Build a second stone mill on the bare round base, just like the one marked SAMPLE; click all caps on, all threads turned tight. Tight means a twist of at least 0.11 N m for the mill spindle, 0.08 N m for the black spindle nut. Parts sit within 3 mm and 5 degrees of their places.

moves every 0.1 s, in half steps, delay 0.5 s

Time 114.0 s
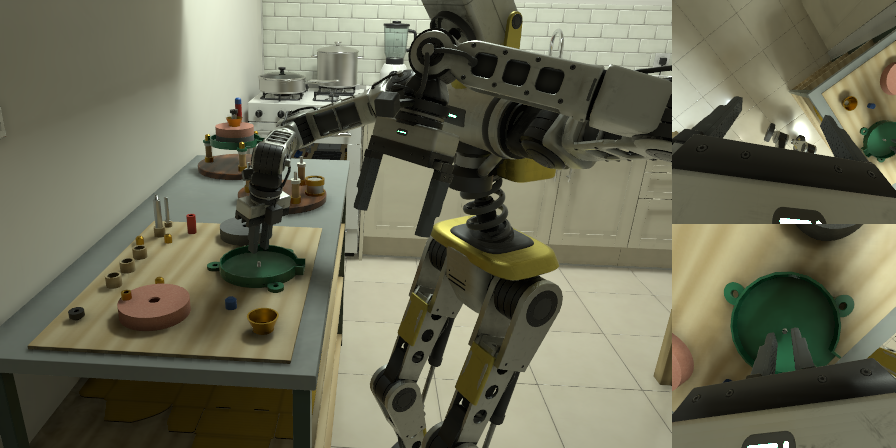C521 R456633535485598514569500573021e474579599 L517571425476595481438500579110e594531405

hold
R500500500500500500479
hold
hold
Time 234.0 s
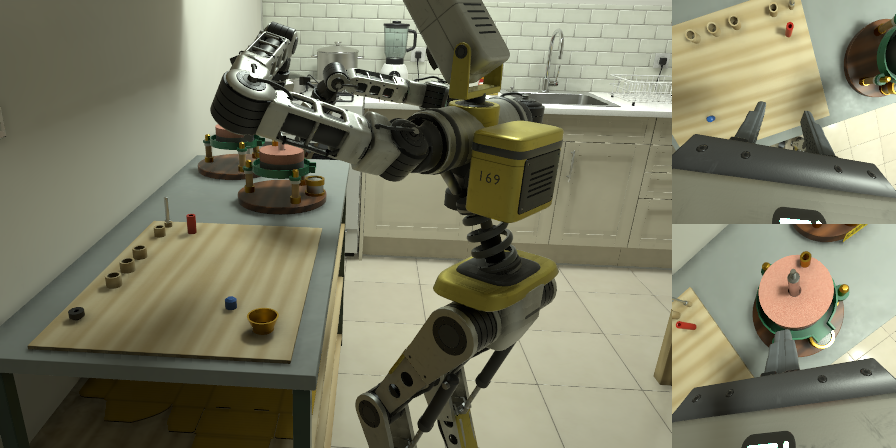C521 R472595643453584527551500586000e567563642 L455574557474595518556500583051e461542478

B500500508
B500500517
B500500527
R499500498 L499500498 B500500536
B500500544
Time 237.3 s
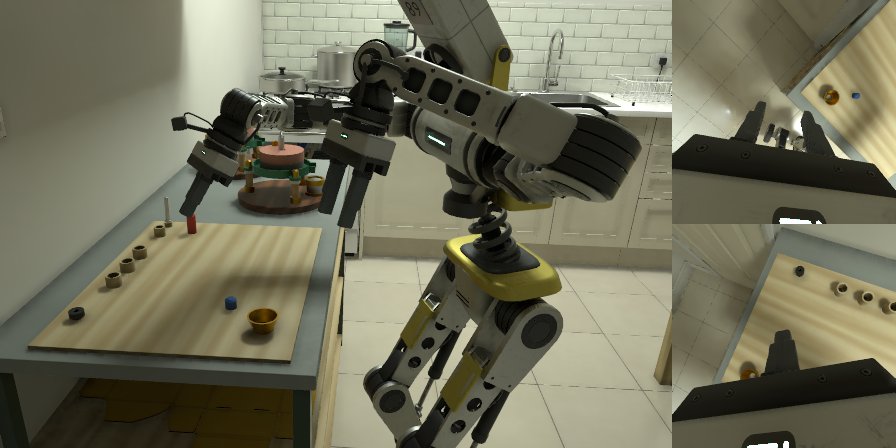C521 R429595492454584472448500585000e474563576 L498575437473595486453500589051e570542405

R515488494501496497540
R539502485503490492540
R560528476508484488540
R576552470510480487533
R582568468512478487500
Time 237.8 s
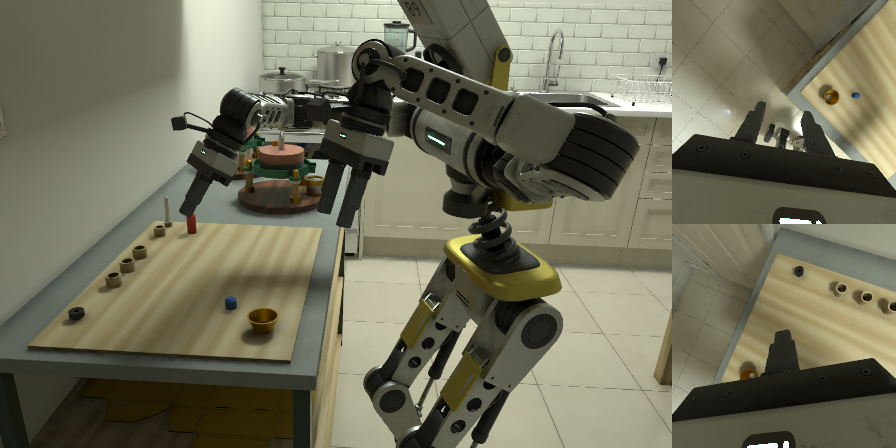C521 R429595493454584472448500585000e474563576 L498575437473595486453500588051e570542405

R584576467514476486500
R582578468514478486500
R579578471512480487500
R573576473511480489500
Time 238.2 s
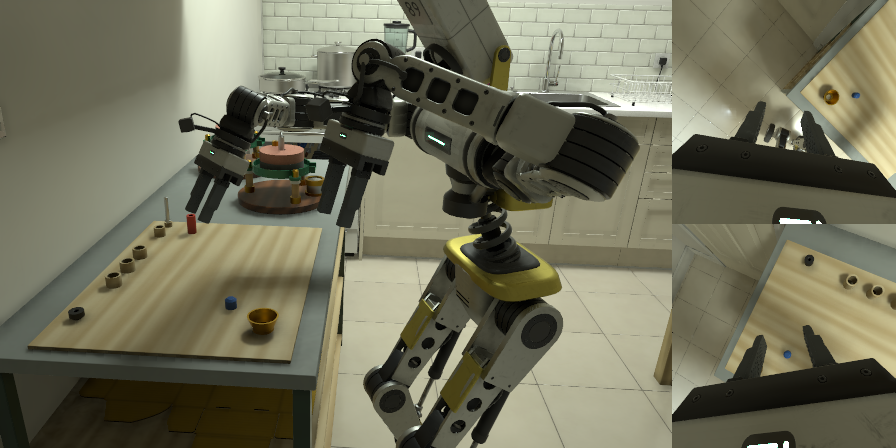C521 R437597489460587471442500581053e474563574 L498575437473595486453500588051e570542405

R558564477510484492500
R541550484508488493500
R523534493
R510520498
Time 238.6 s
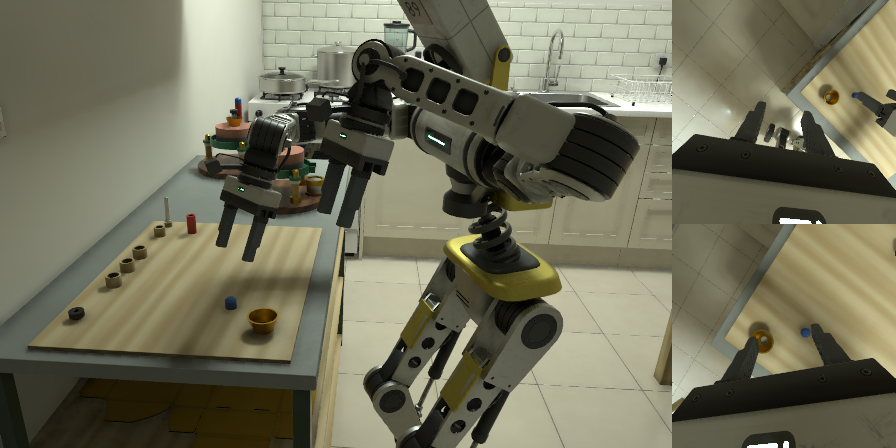C521 R455612482474593474429499570073e475570567 L498575437473595486453500588051e570542405

R502508499500500500500
hold
R500500500
hold
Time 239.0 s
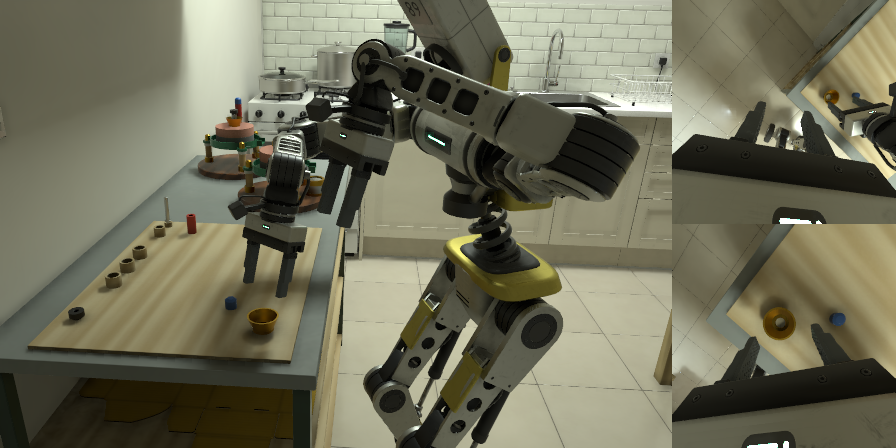C521 R469628477484597479420500560073e478577560 L498575437473595486453500588051e570542405

R497502499
R489510489
R483522479500498500500
R486536480
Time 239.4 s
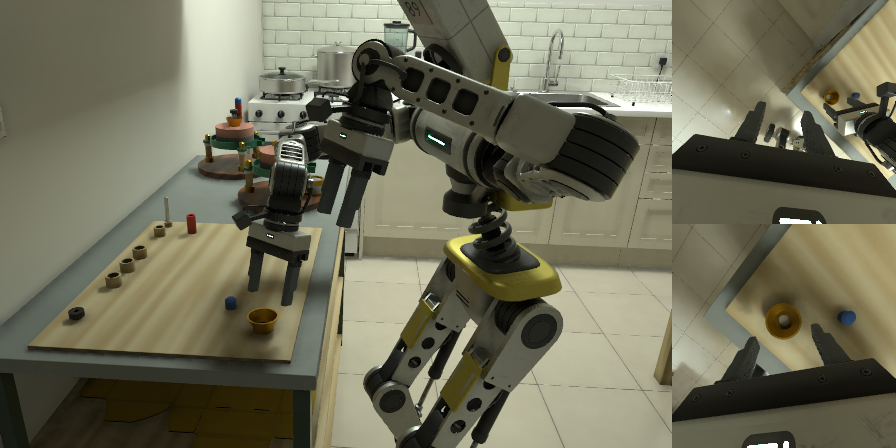C521 R469629477484597479420500560073e478578560 L498575437473595486453500588051e570542405

R491544488
R496536495500500500500
R497520499
R500510500
hold
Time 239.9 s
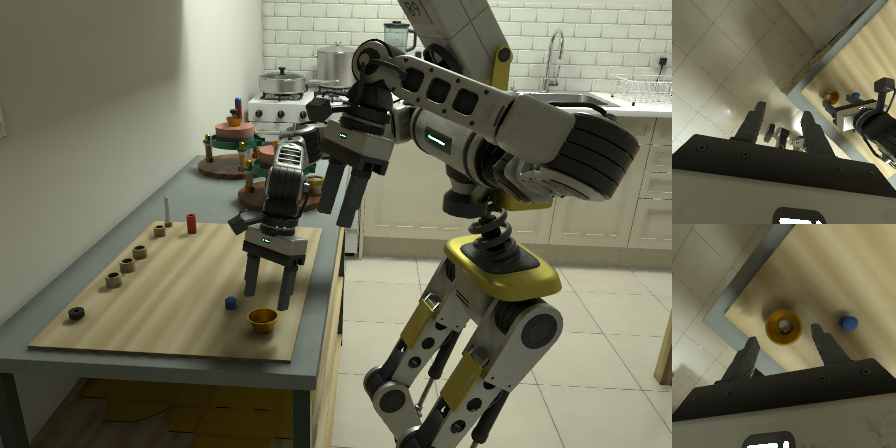C521 R467632474484597479420500560073e479579558 L498575437473595486453500588051e570542405

hold
R500498500500500500460
R500498500500500500460
R500500500500500500460
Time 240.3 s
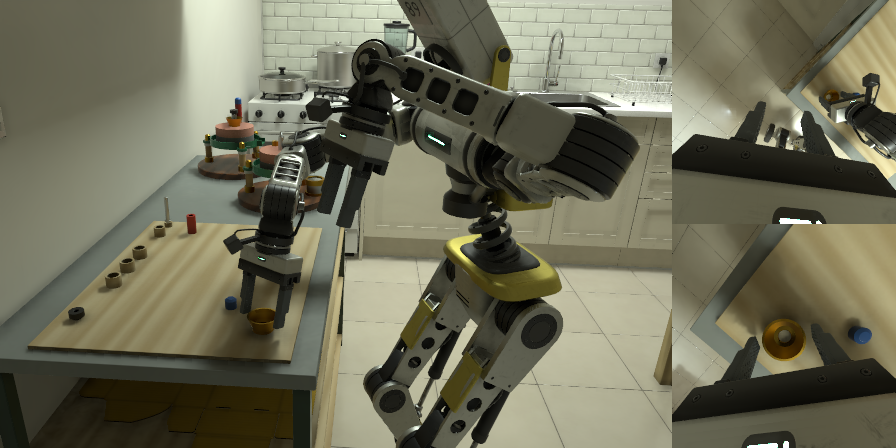C521 R466639473485597479420500560073e480582556 L498575437473595486453500588051e570542405

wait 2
R500500500500500500460
R500500500500500500490
R500500500500500500490
R500500500500500500490
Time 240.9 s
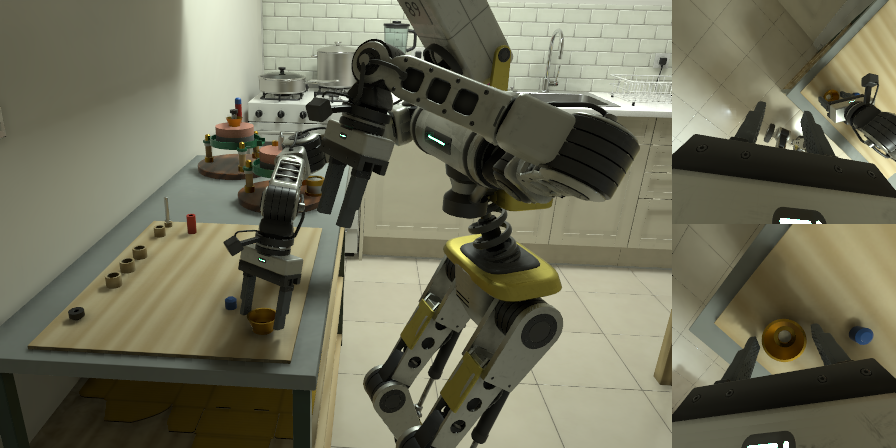C521 R466639473485597479420500560073e480582556 L498575437473595486453500588051e570542405

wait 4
R500484504500502500500
R501466513500504500500
R499452537500510500500
R498448565500516500500
R496450588500522500500
R497456600500526500500
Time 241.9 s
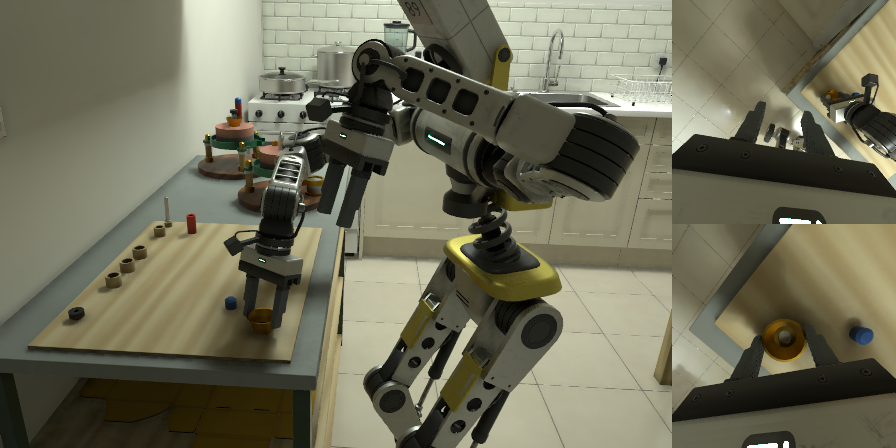C521 R466639473485597479420500560057e480582556 L498575437473595486453500588051e570542405

R496462605502528499500
R498468608502528499500
R498470608499528498500
R496470609499528498500
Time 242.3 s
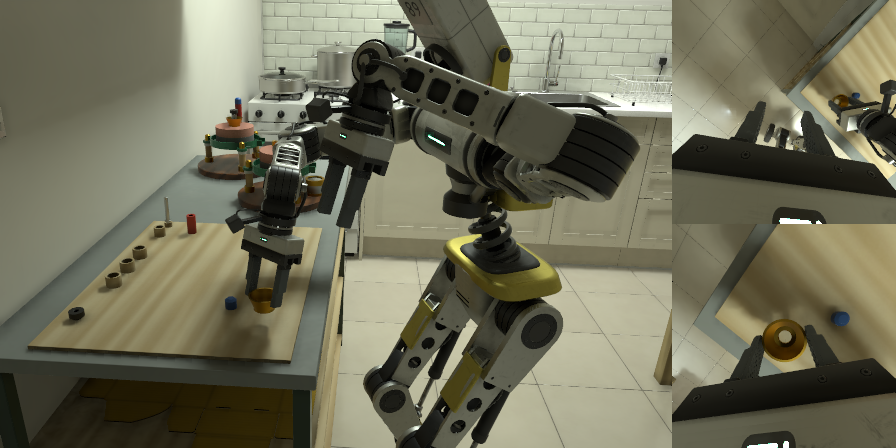C521 R466629483482596480426500567057e476577569 L498575437473595486453500588051e570542405

R496470609502528499500
R498470608502528499500
R498470608502530499500
R498470610502530499500
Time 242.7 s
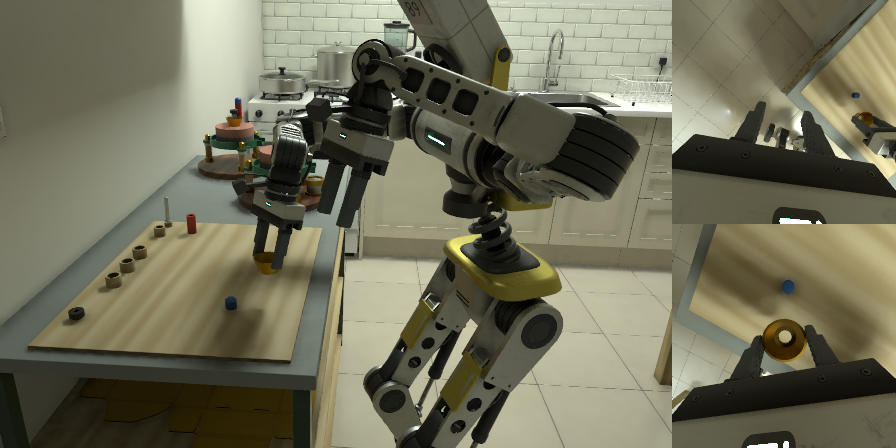C521 R465622503479596484439500579057e474575584 L498575437473595486453500588051e570542405

R498470608500528500500
R498470608500528500500
R497470611502528499500
R496470609502528499500
